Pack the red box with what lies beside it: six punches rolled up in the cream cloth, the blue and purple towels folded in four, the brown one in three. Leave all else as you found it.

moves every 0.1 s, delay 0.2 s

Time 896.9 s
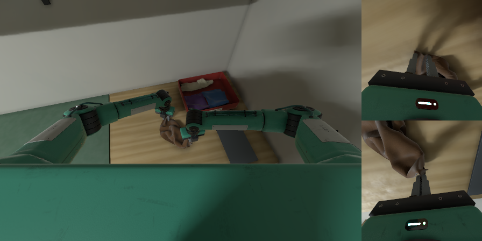C560 R513682324499600500597501525002e604608312 L477703371500600501596500473023e411613314 E500560

hold
hold
L499502498
L499502498499500500494
hold
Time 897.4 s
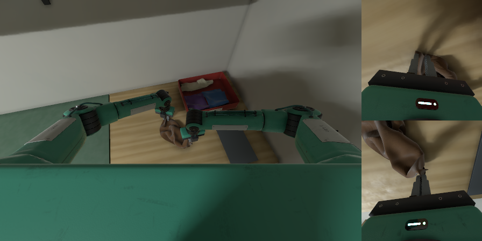C560 R513682324499600500597501525002e604608312 L477703370500600501596500473017e411613314 E500560

L499503499
hold
L499502499500500500496
hold
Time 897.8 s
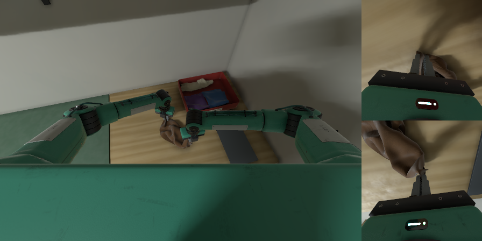C560 R513682324499600500597501525002e604608312 L477703370500600500596500473012e411613314 E500560

hold
hold
L499503499500500501495
hold
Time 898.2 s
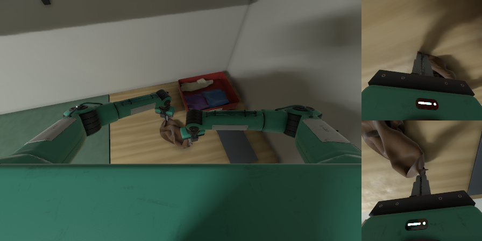C560 R513682324499600500597501525002e604608312 L477703370500600500596500473006e411613314 E500560

L499502499
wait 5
L499500499
L499501499
hold
L499500498
L499499499
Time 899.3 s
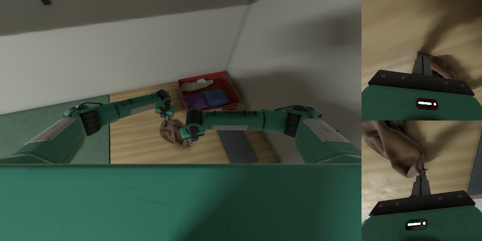C560 R513682324499600500597501525002e604608311 L477703370500600500596500473002e411613314 E500560

L499498499
L500496499
L500495499
hold
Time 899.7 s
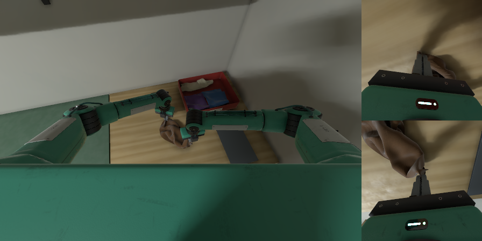C560 R513682324499600500597501525002e604608311 L477703370500600500596500473002e411613314 E500560

hold
hold
R499497499500499500500 L499492499500497499500
R499493500500497500500 L496485499501495500500
R499490500500496500500 L493479499501493500500
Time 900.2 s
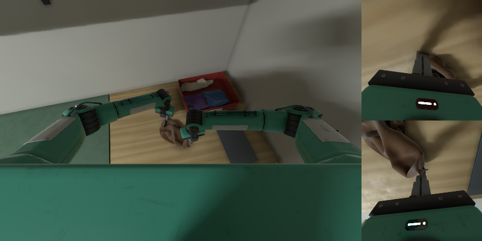C560 R513682324499600500597501525002e604608311 L477702370500600500596500473002e410612314 E500560

R499489500500495500500 L492477498500492500500
R498489499500494500500 L491474497499491500500
R498488500500494499500 L489472496500490500500
R498486500500493499500 L487470495500489500500
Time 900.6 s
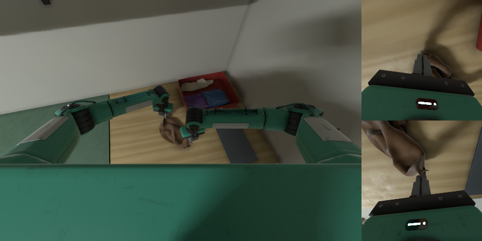C560 R513679324499600500595501530002e604607313 L475695370500600501598500481002e405610314 E500560

R497484500500493500500 L485469494500488500500e480487499
R497484500500492500500 L483468492500488500500
R497483502500492500500 L481468489499487500500
R497483501500492500500 L479467487499486500500
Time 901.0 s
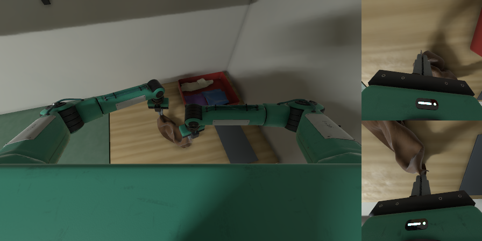C560 R512673325500600500592500540002e603604315 L469682368500600501600500498002e396606313 E500560

R497483501500491500500 L477467486500486500500
R497482502500491500500 L475469484500486500500
R496481502500491500500 L475470482500485500500
R496481502501491500500e496486509 L474470480500485500500
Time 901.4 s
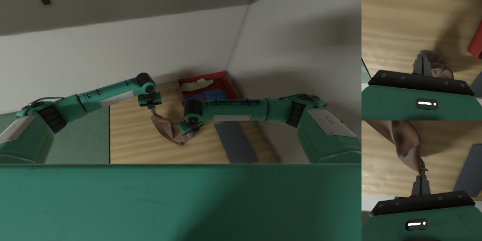C560 R511666326499600500586500551002e603600318 L460668363500600500598500518002e385601309 E500560

R496481502500490500500 L472471478499485500500
R497481503500490500500 L472473477499485500500
R496482503500491500500 L472475476500485500500e472485479
R496482503500491500500 L473477475500485500500e473484478
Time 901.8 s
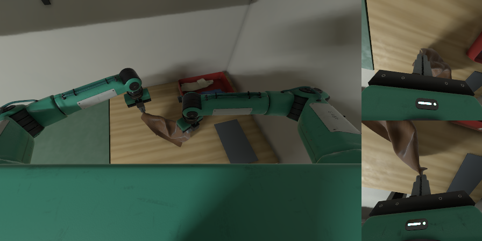C560 R509659327499600500578500563002e602595321 L449656355500600500592499539002e372596301 E500560

R496482503500491500500 L473478473500485500500
R496482503500491500500 L473479472499485500500
R496483503500491500500 L475481471499485500500
R496483503500491500500 L476483471500486501500
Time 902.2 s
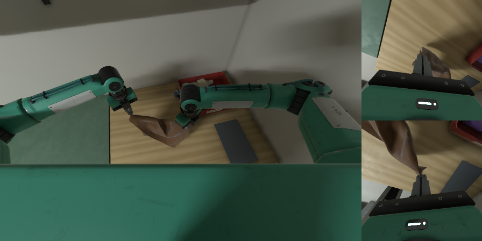C560 R507651329499600500569500573002e600590324 L437646345501600501581499559002e360589290 E500560

R496484504500492500500 L478485471500487501500
R497485503500492500500 L480487471500487500500
R497486503501492500500 L482489471499488500500
R497487502500493500500 L485491472500489500500
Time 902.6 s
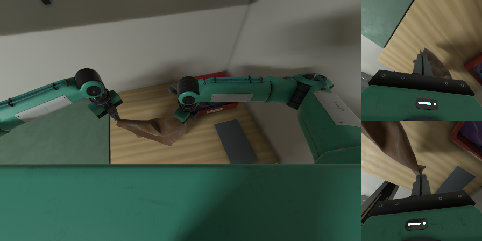C560 R505644331499600500559501581002e598586327 L426639333500600501567499574002e350582278 E500560

R497487503500494500500 L487493473500490500500
R497488503500494500500 L489494474500490500500
R498490502500495500500 L492495476499491500500
R498491502500496500500 L495497479500493500500
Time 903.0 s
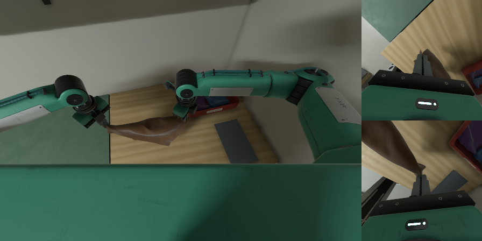C560 R503639333499600500550500587002e597582329 L419635321501600501554499584002e344575265 E500560

R499493502500496500500 L496497483500494500500
R500496500 L498498489
R501498499
hold
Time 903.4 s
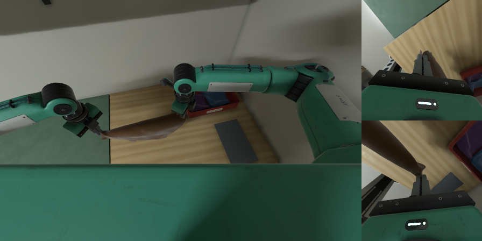C560 R502635334499600500544500590002e595580330 L416634313501600501544499590002e341569257 E500560

hold
hold
hold
hold
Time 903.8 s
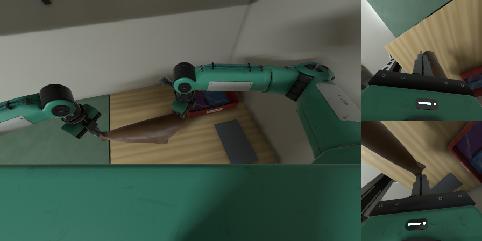C560 R502635334499600500543500590002e595580330 L416634312501600500543500590002e341569257 E500560

L502499499
hold
hold
hold
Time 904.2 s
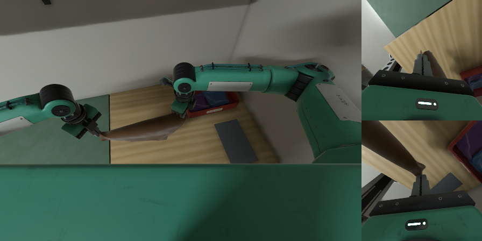C560 R502635334499600500543500590002e595580330 L416634312501600500543499590002e341569257 E500560

R502499498
hold
hold
L500499498
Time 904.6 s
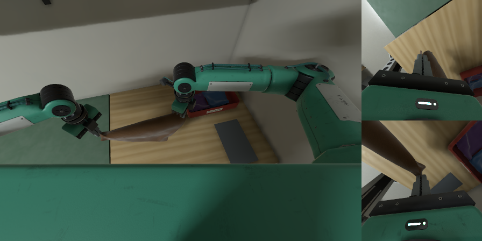C560 R502635334499600500543500590002e595580330 L416634312501600500543499590002e341569257 E500560

L498499498
R502500500 L497499498
R503499500 L496498498
R503499499 L496498498
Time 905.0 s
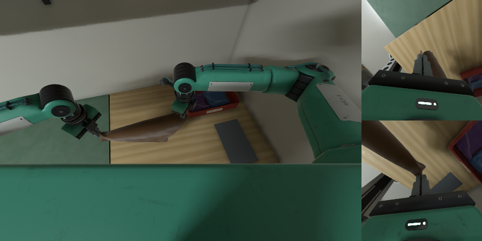C560 R502635334499600500543500590002e595580330 L415634312501600500543499590002e341568256 E500560

R503499499 L497499498
R503500499 L497499497
R503499500 L496499497
R503499500 L496499498
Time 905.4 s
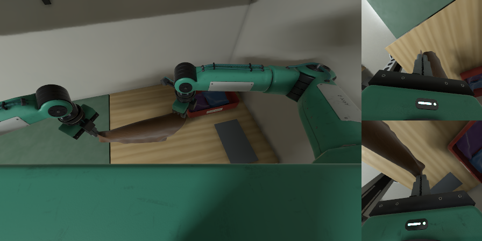C560 R503635334499600500543500590002e596580330 L414634311501600500543499590002e340567255 E500560

R501499499 L502499499
hold
hold
hold
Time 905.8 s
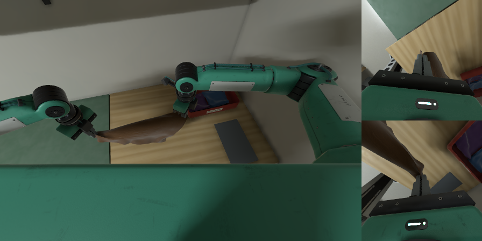C560 R503635334499600500543500590002e597580329 L412634311501600500543499590002e340566253 E500560

L501499499
hold
hold
hold
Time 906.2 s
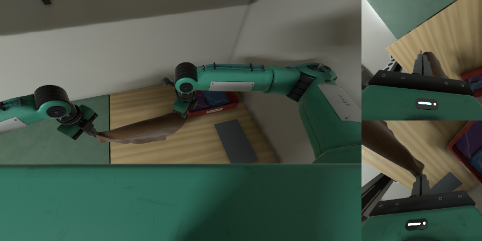C560 R503635334499600500543500590002e597580329 L413634311501600500543499590002e340566254 E500560

hold
hold
hold
hold
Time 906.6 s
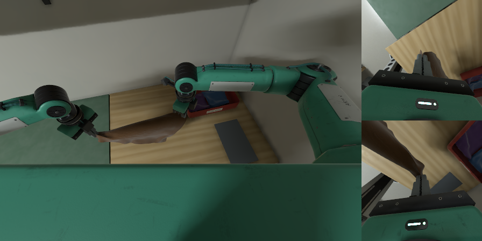C560 R503635334499600500543500590002e597580329 L413634311501600500543499590002e340566254 E500560

hold
hold
hold
hold
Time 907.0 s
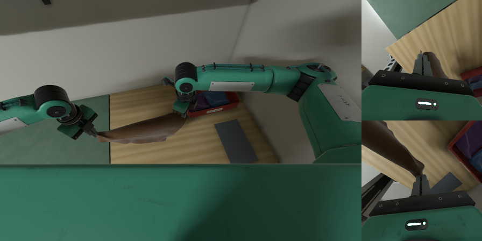C560 R503635334499600500543500590002e597580329 L413634311501600500543499590002e340566254 E500560

hold
hold
hold
hold
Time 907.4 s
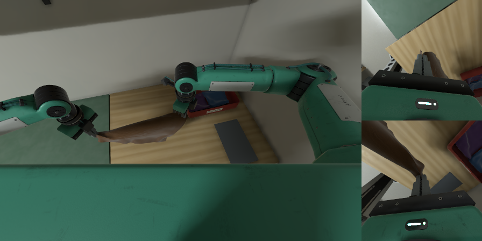C560 R503635334499600500543500590002e597580329 L413634311501600500543499590002e340566254 E500560

R502504496 L502504496
R502509493 L502509494
R502513492 L503513493
R502515494 L502515493
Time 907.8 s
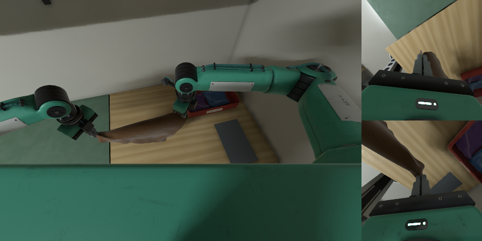C560 R503635334499600500543500590002e597580329 L413635311501600500543499590002e340566254 E500560

R502518495 L502517494
R502520496 L502519496
R501521498 L501521498
R500522501 L500523500
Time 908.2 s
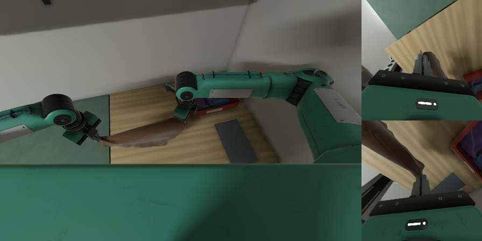C560 R504641332499600500543500590002e597584328 L413640309501600500543499590002e340568253 E500560

R499523504 L500523503
R499523506 L499523506
R498523510 L498522510
R498521513 L498521513
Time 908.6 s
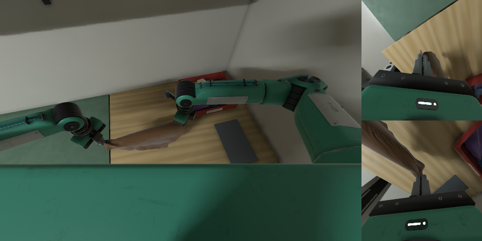C560 R503652332500600500543500590002e596589326 L413651309501600500543499590002e341572255 E500560

R497519516 L497518516
R495517519 L496516519
R494515521e488501504 L495514522
R495513523 L494513523
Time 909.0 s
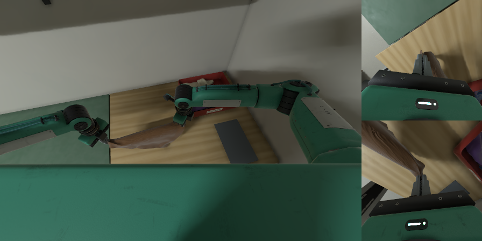C560 R502661338500600500543501590002e594593326 L412661314501600500543500590002e343578258 E500560

R495512524 L494513524
R495513523 L495514523
R494514522 L496515521e508511514
R495516521 L495515520e509510515
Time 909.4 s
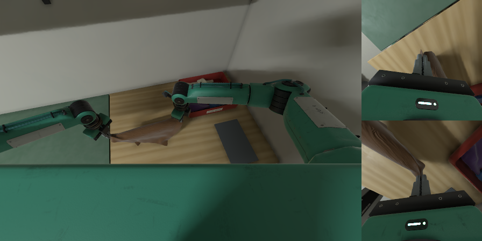C560 R499668348500600499543501590002e588594327 L409667325501600500543500590002e345583263 E500560

R496516519 L495515520
R496517518 L496517519
R496517518 L496517517
R496517517 L496517516
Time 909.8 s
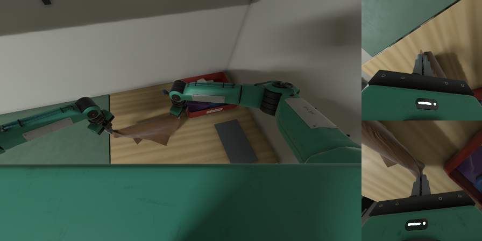C560 R497675357500600499543501590002e582596327 L407674334501600500543500590002e349587268 E500560

R496516515 L496516515
R497515514 L497516514
R497514514 L498515514
R497514513 L498513513
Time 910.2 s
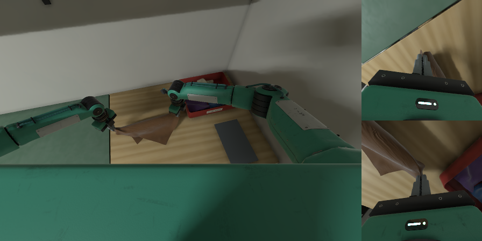C560 R495682364500600500543501590002e575599327 L405681341501600500543500590002e352592272 E500560

R497513512 L498511512
R498511511 L497511511
R498509510 L498510510
R498508508 L499507508
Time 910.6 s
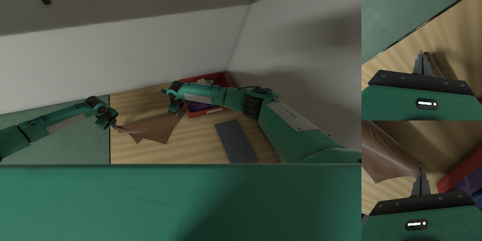C560 R493689371500600500543501590002e569602326 L404688347501600500543500590002e356597275 E500560

R499504504 L500503504
hold
hold
hold
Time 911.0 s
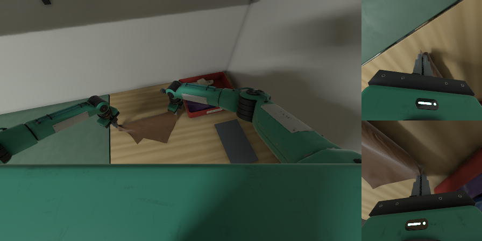C560 R492693374500600500543500590002e564603325 L403692351501600500543499590002e358599278 E500560

hold
hold
R501499500
hold
hold
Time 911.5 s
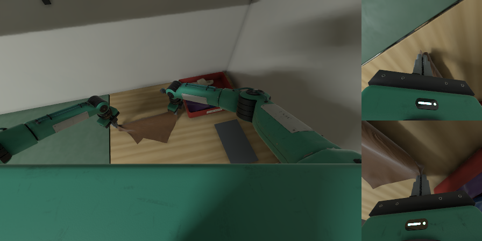C560 R492693374500600500543500590002e564603325 L403692351501600500543499590002e358599278 E500560

hold
R501498499499499501500 L501498500500500501511
R500498499497499502500 L500497500500499501523
R501498499495499502500 L501497499
R500498499493499502500 L501496499500500500513
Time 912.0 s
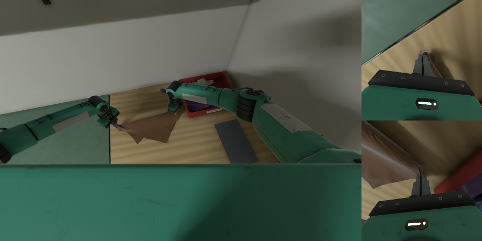C560 R492693374499600499543501590002e564603325 L403692351500600500543500590006e358599278 E500560

R501498499493499503500 L501496499
R501498499492499503500 L501496499
R502499499493499502500 L504492498
R500499498493499503500 L507488497
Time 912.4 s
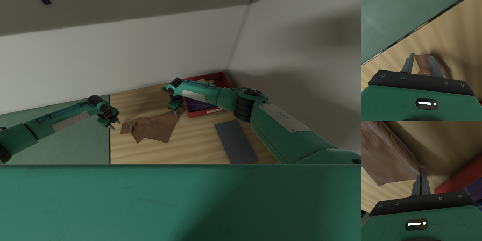C560 R492693375496599490541511590002e562604325 L403691351500600500543500590039e358599278 E500560

R500498498494499503500 L512486495500499500500
R501498498496499502500 L516486494
R501498498498499501500 L520487494e502498506
L524489494500499500500
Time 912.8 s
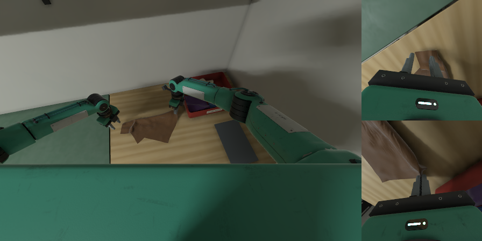C560 R492692375492598480539522589002e558604325 L405687350500600500542500591039e357598277 E500560

L528491493
L530492493500499500500
L532494492
L533496492500499500500
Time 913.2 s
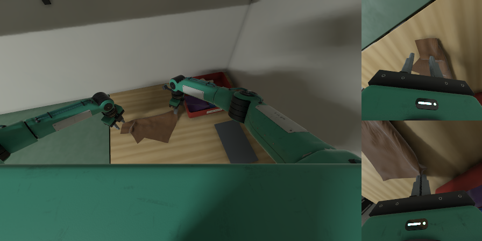C560 R492692374492597478538524589002e557604325 L415683348500600500541500591039e358598279 E500560

L535498492500498500500
L536498492
L537500492500499500500e517512514
L537502492500499500500e519512515
